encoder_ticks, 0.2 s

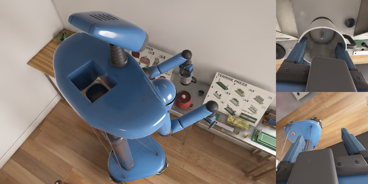R joints 23 1 113 0 -115 -23, 400 -352 173, 0 0 -100, 0 -100 0, 94. L joints -23 32 76 0 -101 29, 601 -2 216, 11 -6 -99, 11 -99 7, 73. Torso joints 800. Base. Camera -289 -542 1549, 32 43 -85, 74 -67 -6
2311,2061,3339,2048,744,1784,94,1791,2412,2917,2053,897,2377,73,800,0,0,2048

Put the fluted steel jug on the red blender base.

2312,2060,3340,2048,745,1784,94,1740,2392,3001,2047,828,2451,94,800,0,0,2048
